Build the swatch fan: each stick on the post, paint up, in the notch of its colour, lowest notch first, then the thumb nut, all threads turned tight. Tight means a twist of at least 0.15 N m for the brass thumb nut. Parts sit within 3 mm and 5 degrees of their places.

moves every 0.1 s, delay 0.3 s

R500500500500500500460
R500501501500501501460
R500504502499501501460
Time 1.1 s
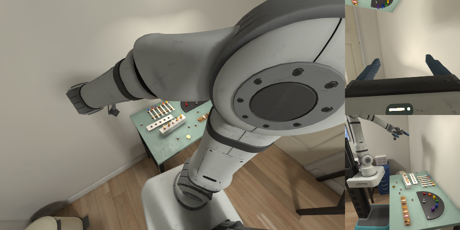C549 R466569362541530586410499543110e520513278

R500513505496505505460
R501524509493509509460
R500540515490516516460
R499554520487522522460
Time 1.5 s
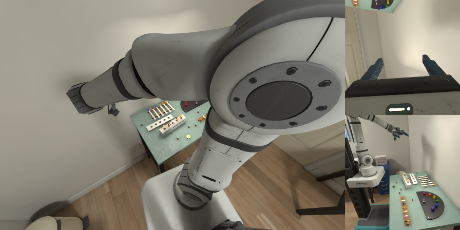C549 R466571363542533585411497545086e518513279

R498564523487528527460
R497568524487532529465
R496569525489536531500
R494567527491539531500
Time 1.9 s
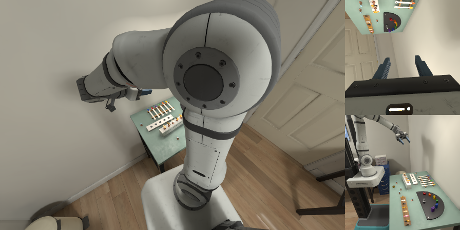C549 R466587369550554568426486565054e510514284

R494565529493542531500
R493563532495544530500
R495560537496545529500
R496557541497546527500
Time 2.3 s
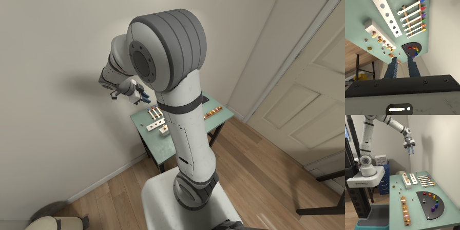C549 R464614380546582533476476594024e495519301

R499555543499545524500
R503553543500542521500
R505547536500535517500
R505538528500526512500
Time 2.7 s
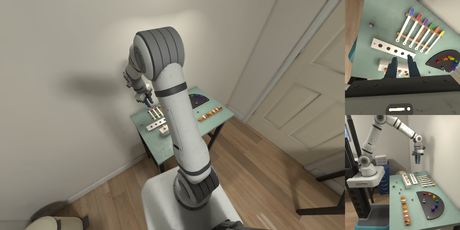C549 R462639395522597505545485588024e490529323

R503529516501515507500
R501521508501507504500
R501514502
R500509500
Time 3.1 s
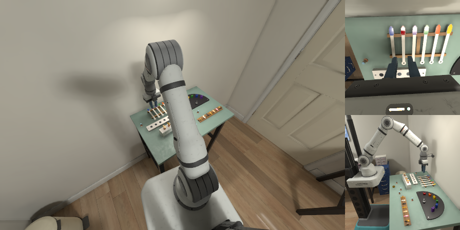C549 R464657409502600499581499559024e492540341

R500505499
hold
hold
R500500500
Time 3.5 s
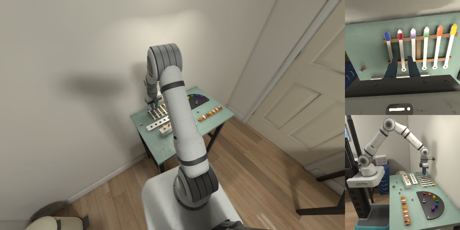C549 R464662410500600500583500556024e492543345

R499503500
R499507501
R499512501
R499516501
R499518500
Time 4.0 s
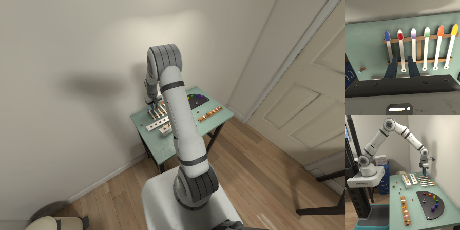C549 R464664410500600500583500556024e491544345

R500517500
R500514500
R500510500
R500505500
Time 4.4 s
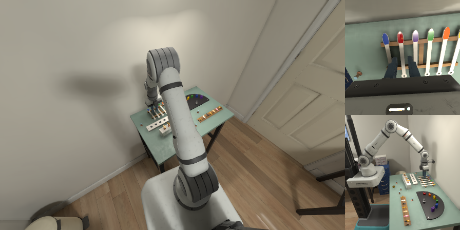C549 R464670410500600500583500556024e490547348

hold
hold
R500500500500500500476
hold
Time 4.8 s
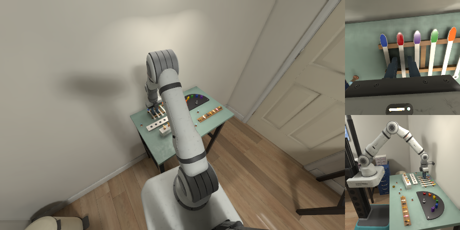C549 R464673410500600500583500556024e489549350

hold
hold
hold
hold
hold
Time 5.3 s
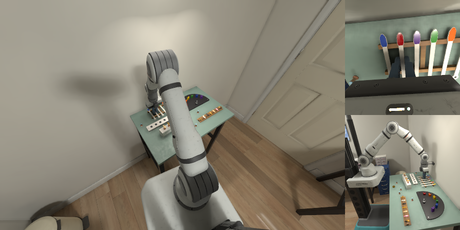C549 R464673410500600500583500556009e489549350

hold
R500492500
R500484500
R501473500
R502466501500498500500
R508462506500494500500
R517465511500490500500
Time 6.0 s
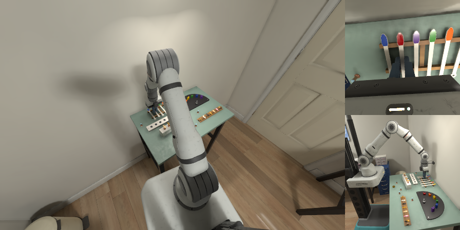C549 R464669410500600500583500556009e490546347

R531475519500483500500
R542484524500477500500
R549493527500472500500
R553497526500471500500
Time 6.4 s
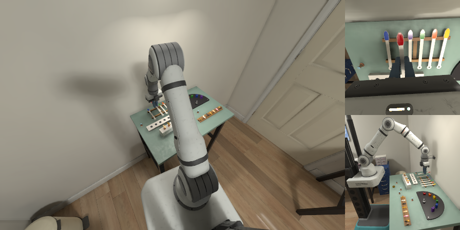C549 R467657413500600500578500562009e494542344

R555500525500471499500
R557500523500471499500
R557500520500471500500
R559501517500471500500
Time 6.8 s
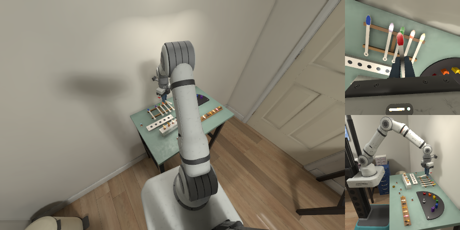C549 R485652422499600500552501585009e503542347

R560503515501471500500
R558506514501471500500
R550510510500475500500
R540513507500481499500
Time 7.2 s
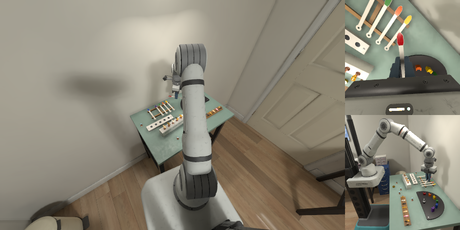C549 R508653431499600499515501599009e514546352

R525515503500489499500
R512515501501494499500
R503512500
R500509499
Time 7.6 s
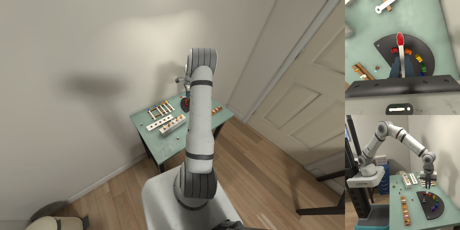C549 R529656435500600499480501598009e524550356

hold
hold
hold
hold
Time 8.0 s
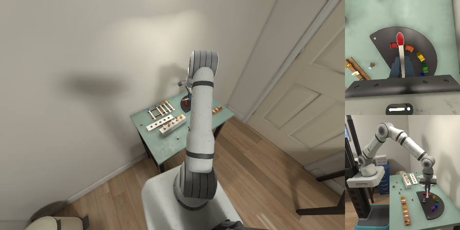C549 R532661435500600500475500597009e526552357

hold
R500500498
R501501495
R503502491
R504502489
R503503490
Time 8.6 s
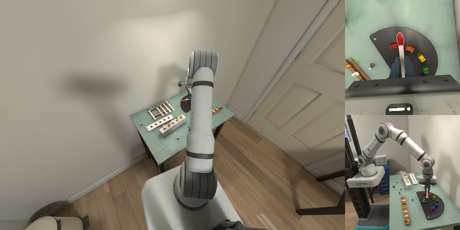C549 R532662435500600500475500597009e526552357

R502503492
R501502495
R501501498
hold
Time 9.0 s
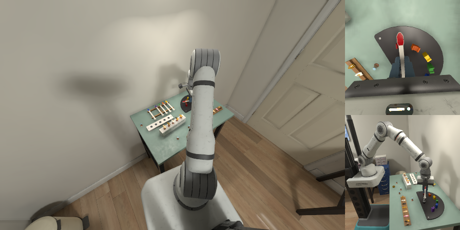C549 R533663431500600500475500597009e526550356

hold
R500501500500501500500
R500502500
R500503500
R500504500
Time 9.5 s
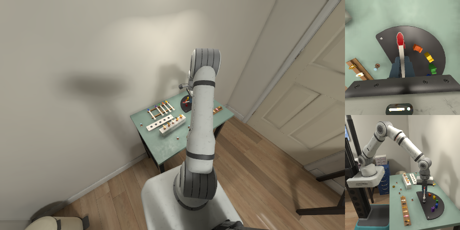C549 R533663430500600500475500597009e526550356

R500505500
R500507500
R500511500
R500515499
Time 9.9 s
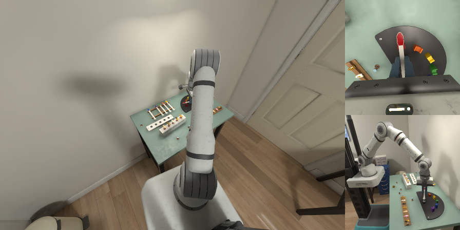C549 R533665430500600500476500597009e526551356

R500513499
R500508500
R500504500
hold
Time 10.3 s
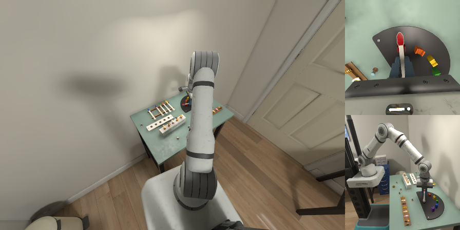C549 R533670430500600500476500597009e527553358

R500502500
hold
hold
R500502500500500500510
R500502500500500500509
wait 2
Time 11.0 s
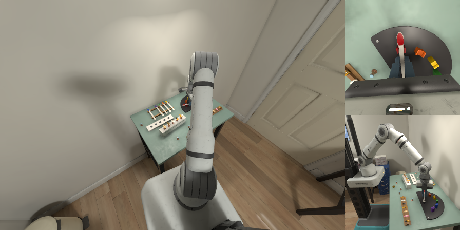C549 R533671431500600500476500597009e527554359

R500496499
R500490500
R500481500
R500472500
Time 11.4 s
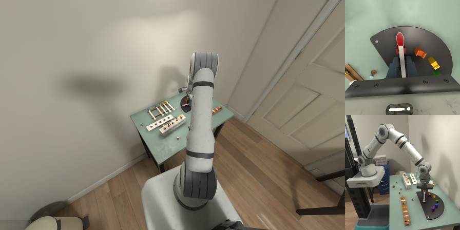C549 R533672430500600500476500597018e527554359

R494467500500504500500
R484466500500511500500
R470472500500521500506
R455480500500531500500
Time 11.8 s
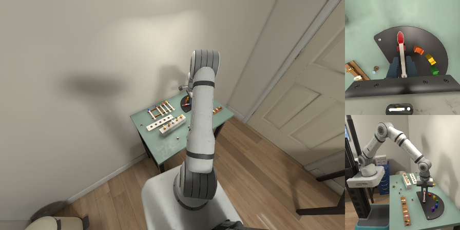C549 R533663430500600500476500597018e526549355

R445490498499539500500
R440496496500542500500
R440501492500543500500
R441505490500544501500
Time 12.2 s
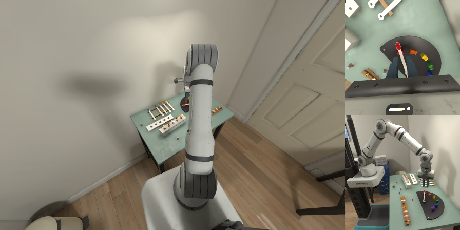C549 R522654430500600500502500600020e521545352

R447512490500540501500
R456518490500533501500
R469522492500523500500
R484522495500513500500
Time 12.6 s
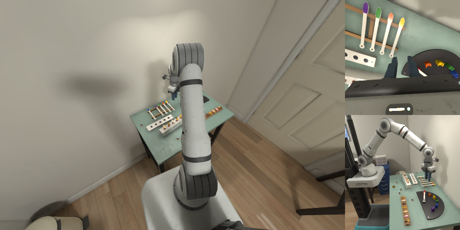C549 R498653428501600500557500582024e509544351

R494520498
R499515500500501501500
R500509500
hold
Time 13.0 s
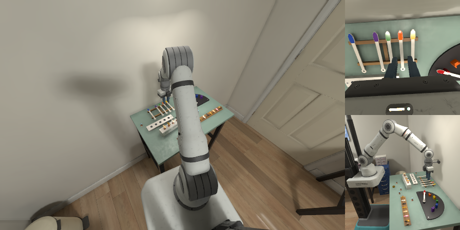C549 R485663425501600500582500557024e502548353

hold
hold
R500500500
hold
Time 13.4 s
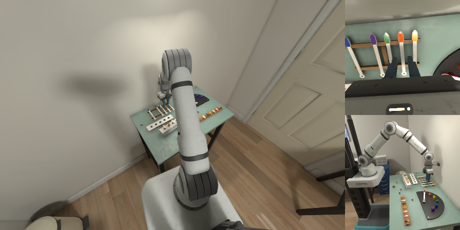C549 R485666425500600500582500557024e502550354

R500503499
R500507499
R500512500
R500515500
R500514500
R500511499
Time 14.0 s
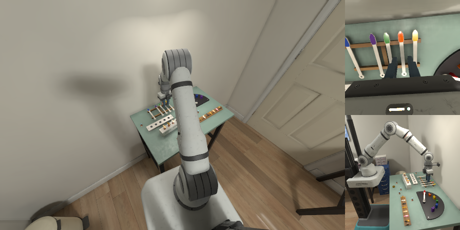C549 R485667425500600500582500557024e501550354

hold
hold
R500500500
R500500500500500500476
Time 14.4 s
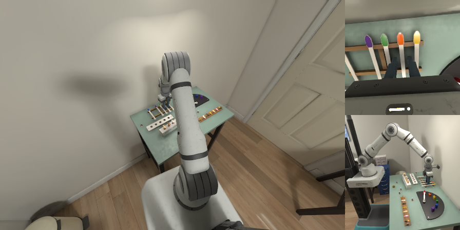C549 R485673425500600500582500557024e501553356

hold
hold
hold
hold
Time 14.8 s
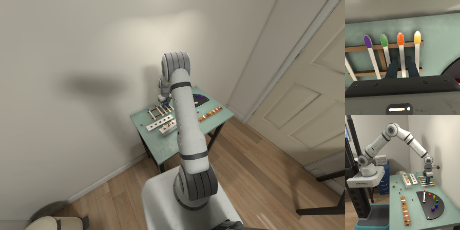C549 R485673425500600500582500557012e501553357

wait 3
R500493500
R501484500
R501473500
R503466501500499500500
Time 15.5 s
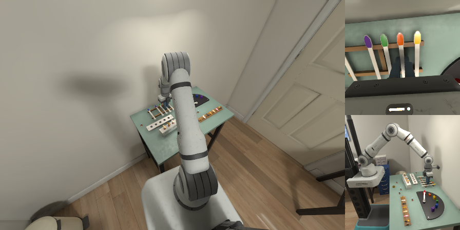C549 R485673425500600500582500557009e501553357

R510463504500496500500
R520464509500491500500
R535473514500484500500
R547484517500479500500
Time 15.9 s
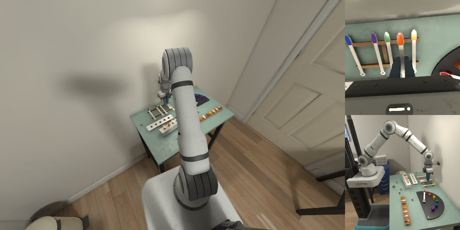C549 R485662425500600500582500557009e502549353

R556494519500475500500
R559499518500474500500
R561503515500474500500
R560507512500475499500
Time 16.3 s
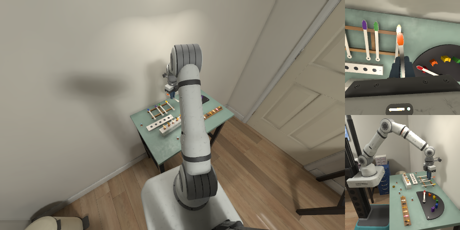C549 R500652430499600500566500575009e509545351

R552512509500478499500
R540516506500483500500
R524518503501489500500
R512517501
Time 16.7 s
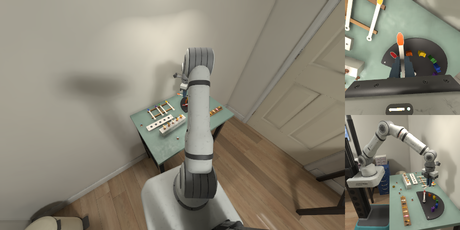C549 R524654436500600499536501593009e520549355

R503514500
R501510500
hold
R500501499500500500500
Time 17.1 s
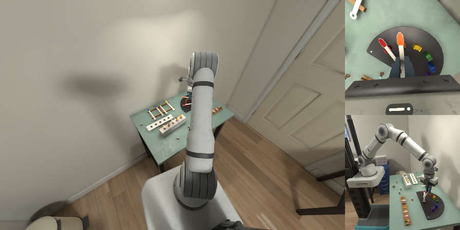C549 R533661438500600500524500597009e526553358

hold
hold
hold
R500500501
R499501501
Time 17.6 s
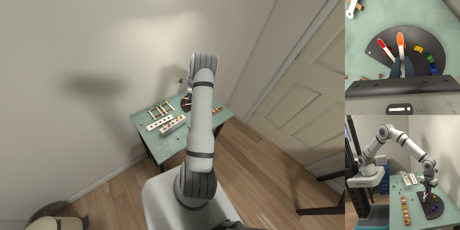C549 R533663437500600500524500597009e527555359

R499503501
R500504500
R500505500
R500507500
R500510500
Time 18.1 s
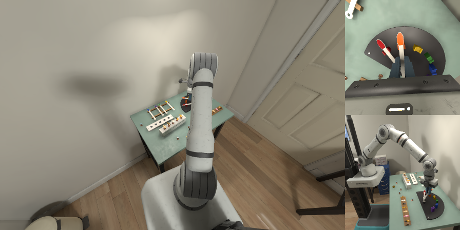C549 R533664438500600500524500597009e526555360

R500512500
R500511499
R500509499
R500506500
